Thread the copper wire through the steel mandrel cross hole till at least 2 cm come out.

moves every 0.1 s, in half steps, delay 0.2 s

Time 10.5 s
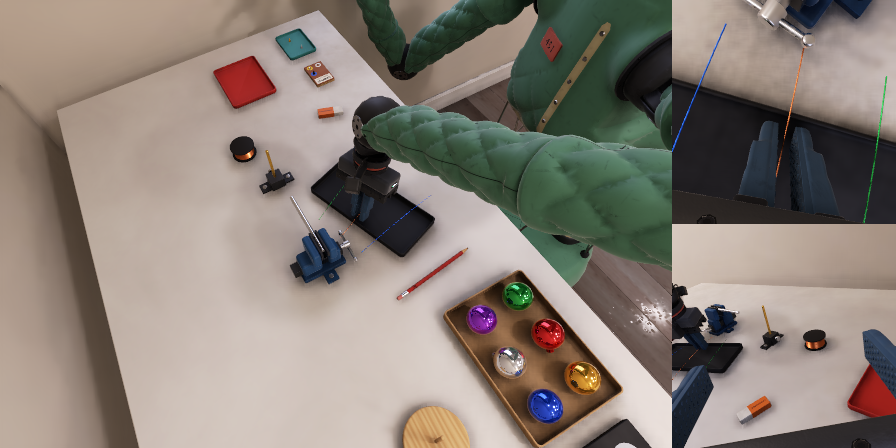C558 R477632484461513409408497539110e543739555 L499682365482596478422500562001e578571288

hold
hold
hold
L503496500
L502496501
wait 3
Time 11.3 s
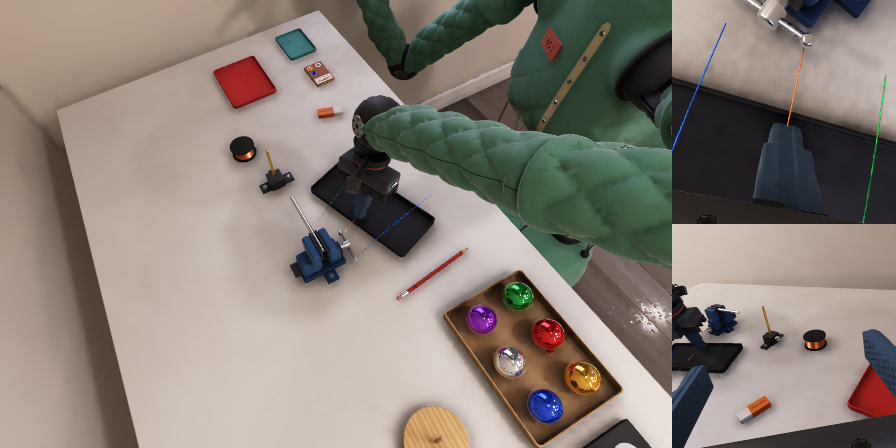C558 R477632484461513409408497539110e543739555 L499682365482596478422500562000e578570289

hold
L504492501500502500500
L508484506499506502500
L509470514498512503500
L506460522496518505500
L500456527496522505500
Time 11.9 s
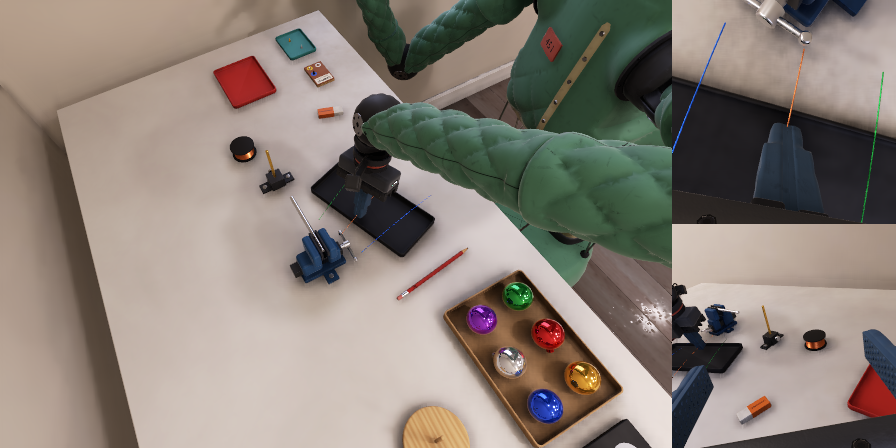C558 R477632484461513409408497539110e543739555 L500680366482596478423500563000e578570289

L491458528496522505500e493490512
L480462527496522505500e488494513
L472470521496522505500e485498514
L464474516495524506500e483500513
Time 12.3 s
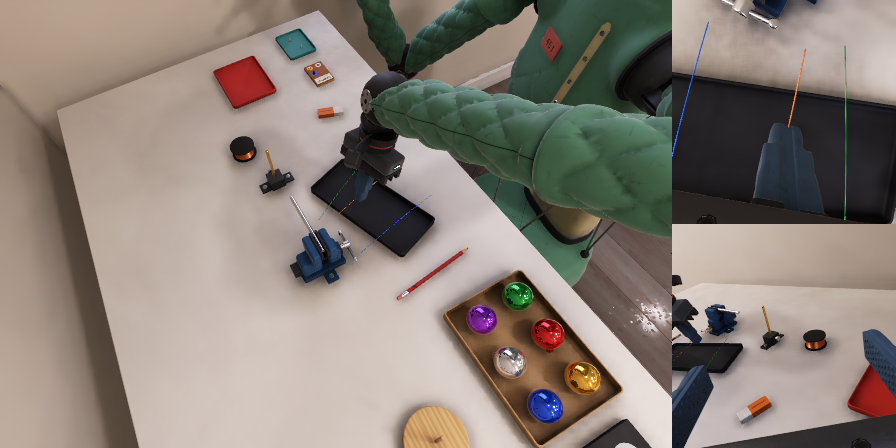C558 R477632485461513409408497539110e543739555 L500672371475594478432500574000e580565291

L458480509495522506500e481508509
L460486500496520505500
L468494494498516503500
L478496489498510503500
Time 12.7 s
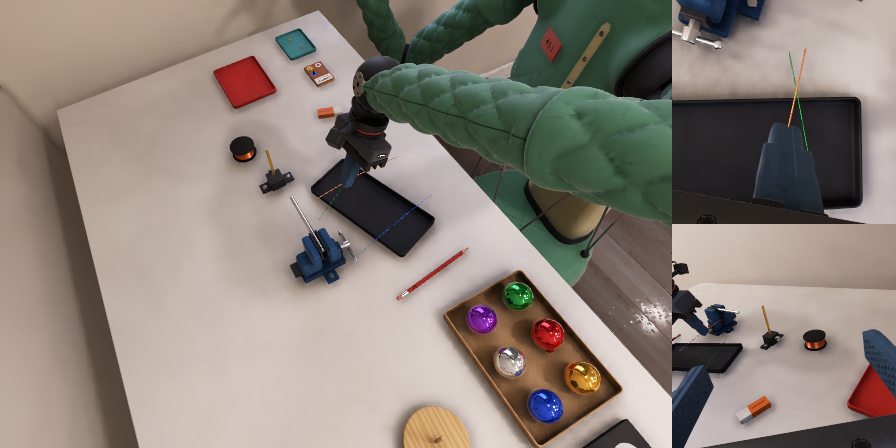C558 R477632484461513409408497539110e543739555 L492667375468593479445500584000e578564293

L487498491500506503500
hold
L500498497
hold
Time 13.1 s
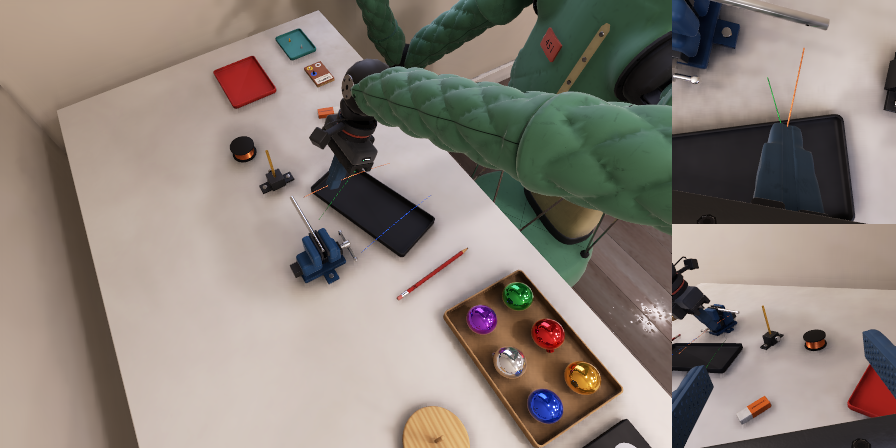C558 R477632484461513409408497539110e543739555 L486667373465592481453500588000e577565293

hold
L499498494
L496498492
L494498491
L493498492
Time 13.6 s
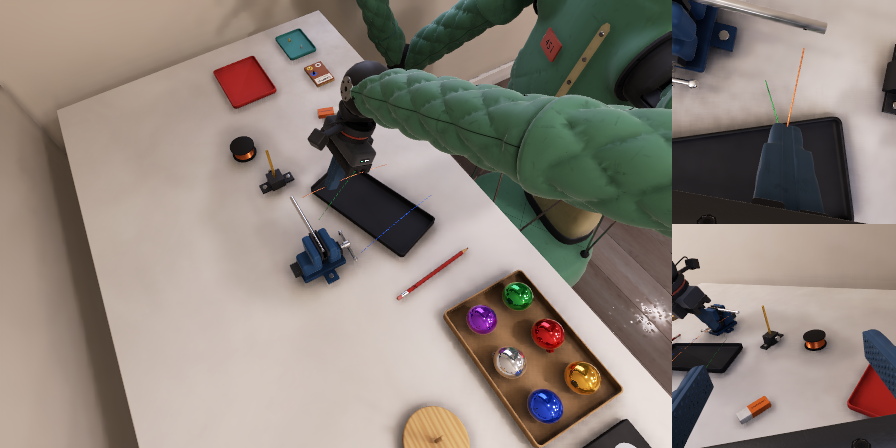C558 R477632485461513409408497539110e543739555 L486667373465592481453500588000e577565293

hold
L498498496
hold
hold
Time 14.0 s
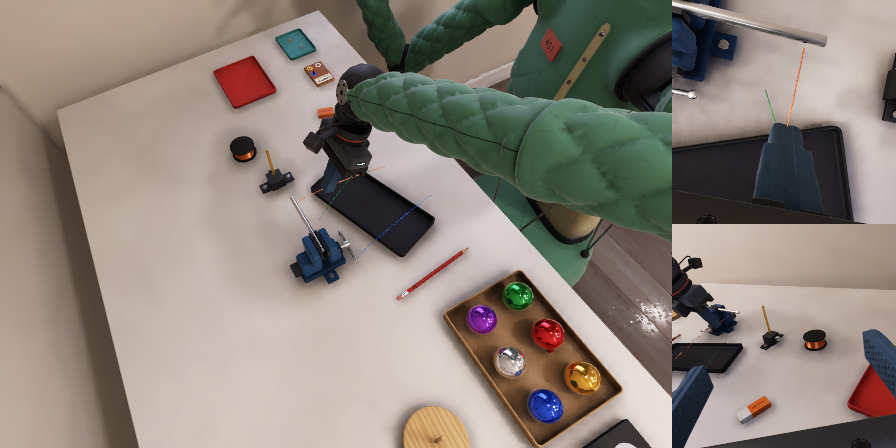C558 R477632484461513409408497539110e543739555 L484667372465592482453500588000e577566292

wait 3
L501496498
hold
L500496497
L498498496
L498498496
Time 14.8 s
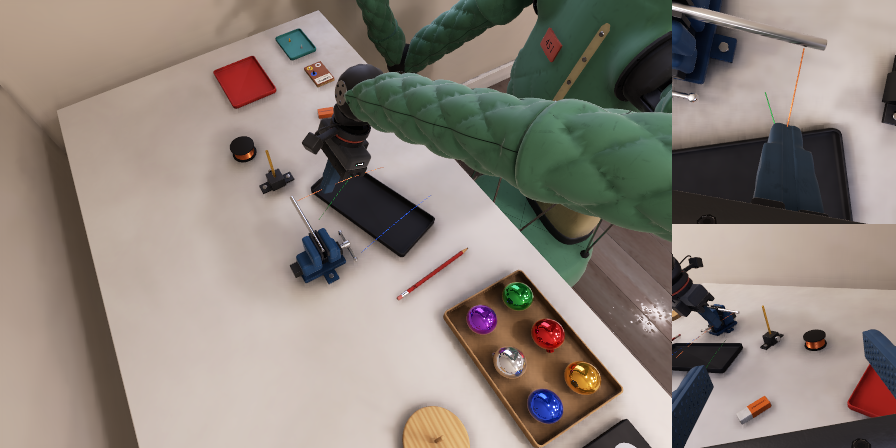C558 R477632484461513409408497539110e543739555 L484667371465592482453500588000e577566292

hold
hold
hold
L500498497
L494498495
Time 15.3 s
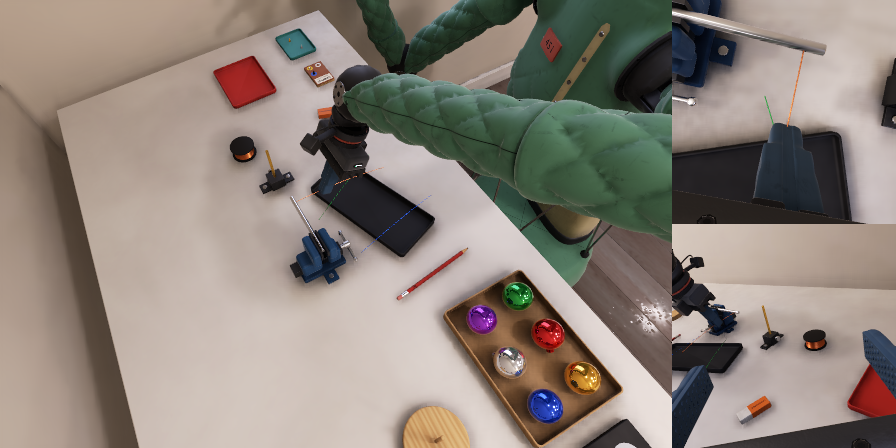C558 R477632484461513409408497539110e543739555 L483667371465592482453500588000e577566292

L487498491e486514499
L481498489e486514499
L478498486e484514501
L478498486e486514502
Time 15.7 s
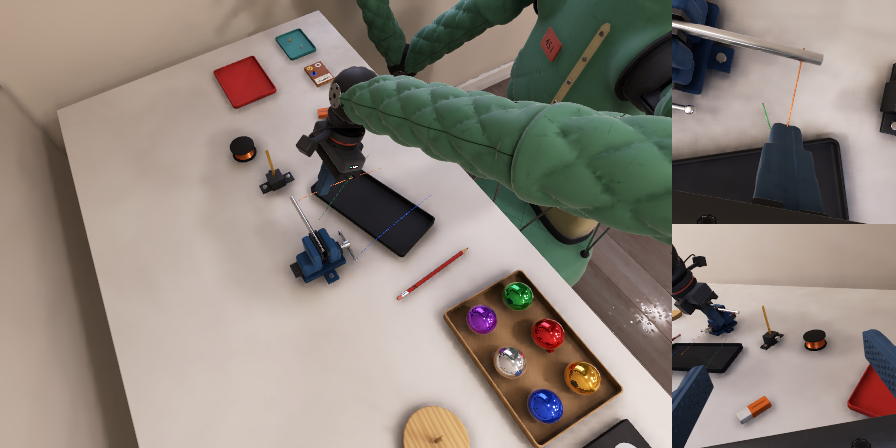C558 R477632485461513409408497539110e543739555 L481667370465592481453500588000e577566292

L478496486e486512502
L481496486e486512502
L485496489e486510502
L490498493e488510503
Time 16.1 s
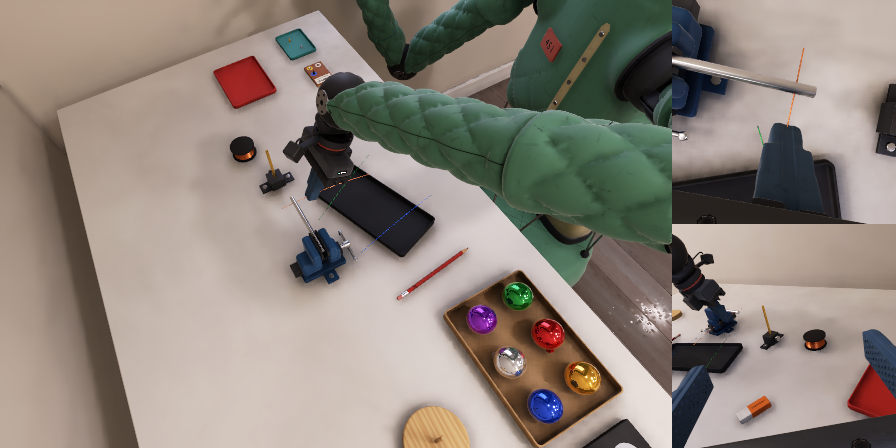C558 R477632484461513409408497539110e543739555 L476667367465592482453500588000e575568292

Le488508503
hold
hold
hold
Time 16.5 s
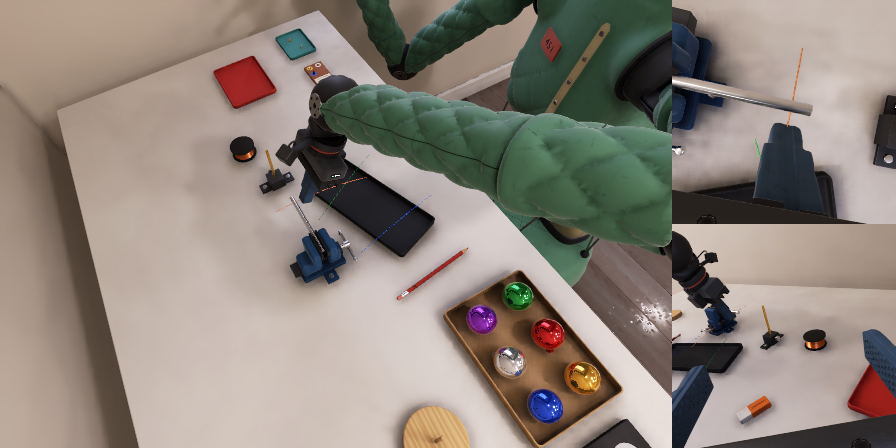C558 R477632484461513409408497539110e543739555 L473667366465592481453500588000e575569292

hold
hold
hold
hold
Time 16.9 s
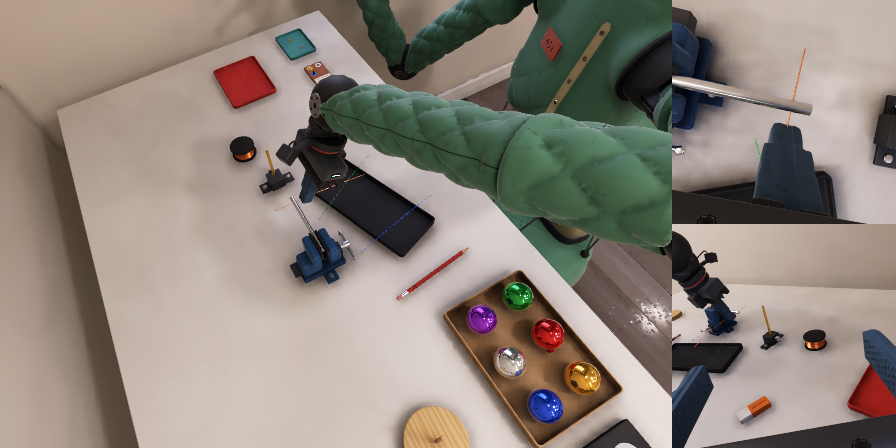C558 R477632484461513409408497539110e543739555 L474667366465592481453500588000e575569292

hold
L503496500500500500530
hold
hold
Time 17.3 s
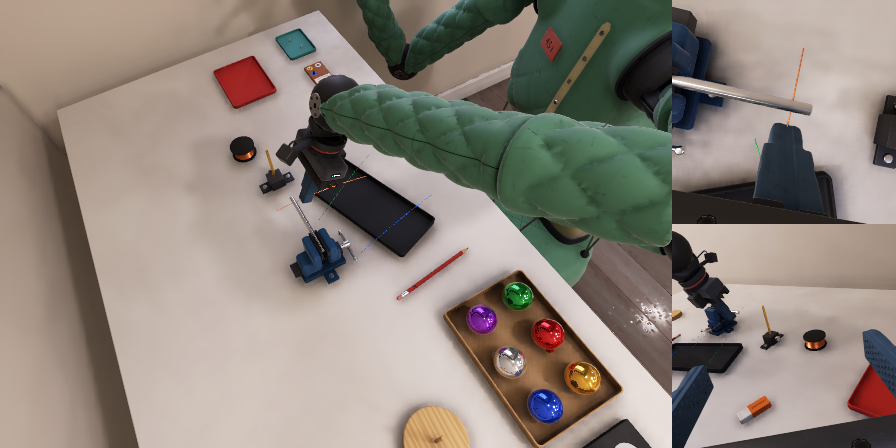C558 R477632484461513409408497539110e543739555 L474667366465592481453500588000e575569292

hold
L504496498
L506486499
L509472502501500498500
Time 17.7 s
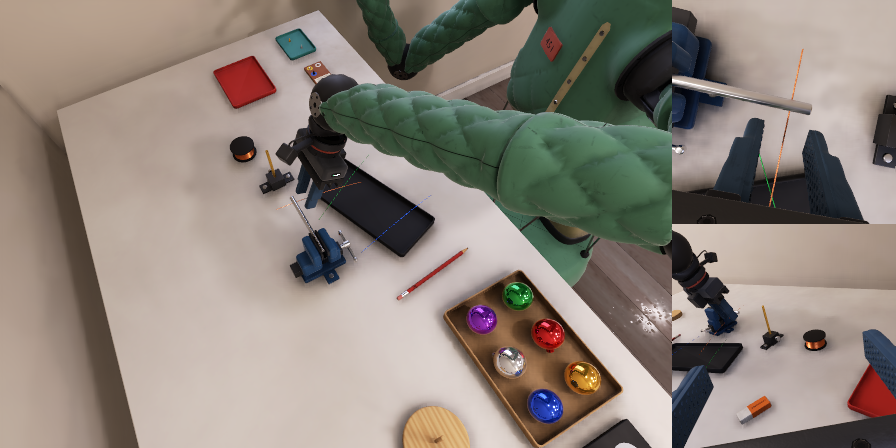C558 R477632484461513409408497539110e543739555 L474667366465592481453500588030e575568292

L517448507502500494500
L528428513503500492500e517484500
L539420518505500494500e524482498
L545428520505500494500e524482498
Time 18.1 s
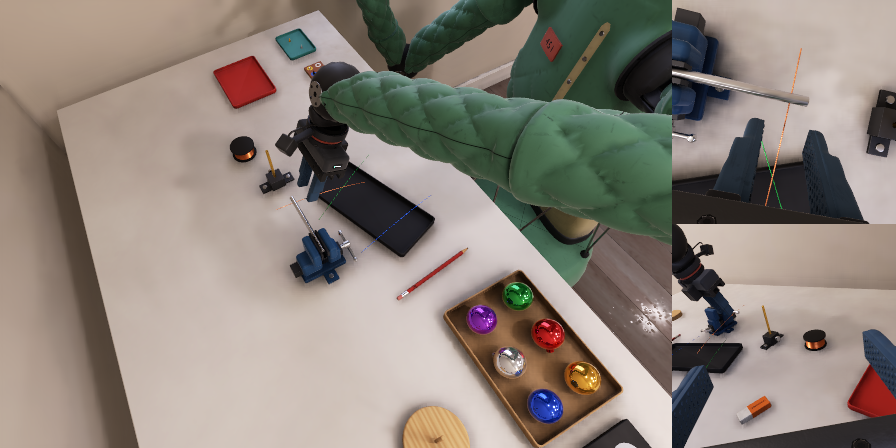C558 R477632484461513409408497539110e543739555 L476660367468593482453501588030e577566292

L537446517502500494500
L525468511501500496500
L512486507
L506494502501500498500
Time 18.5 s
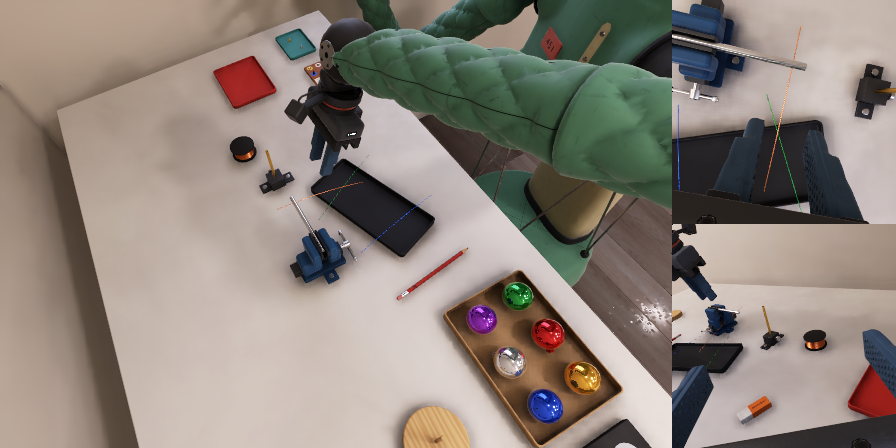C558 R477632485461513409408497539110e543739555 L483647371471594484453500588030e583561292

hold
hold
hold
hold
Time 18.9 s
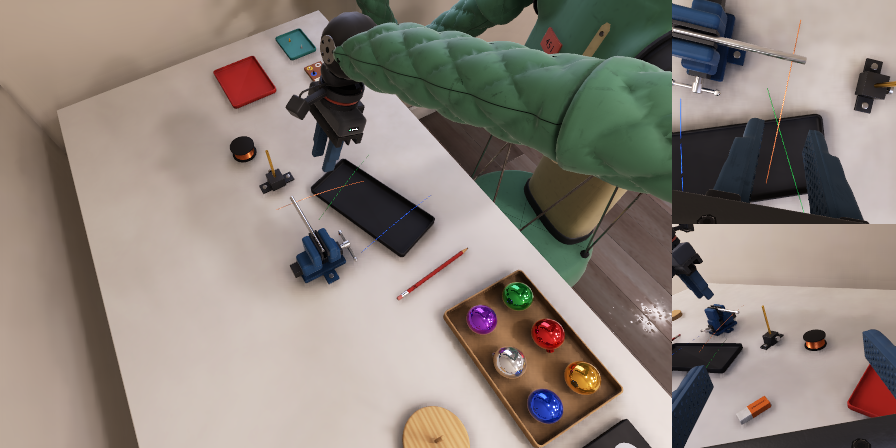C558 R477632484461513409408497539110e543739555 L484646372472595485453500588030e584560292

hold
hold
hold
hold
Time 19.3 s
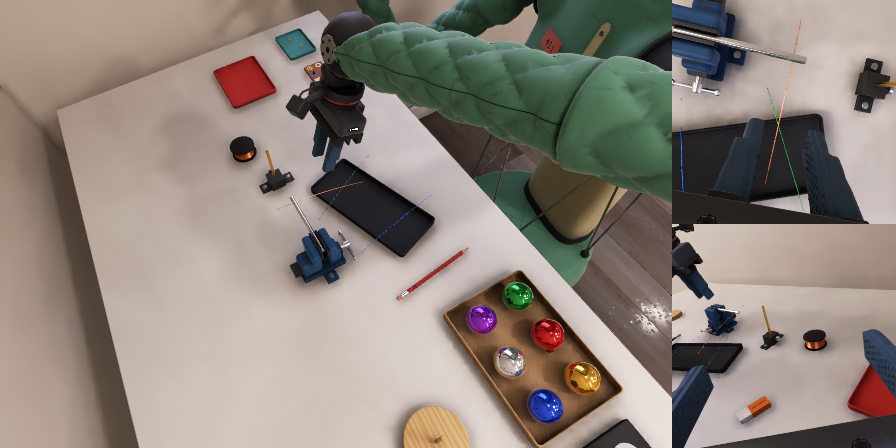C558 R477632484461513409408497539110e543739555 L484646372472595485453500588030e584560292

hold
hold
hold
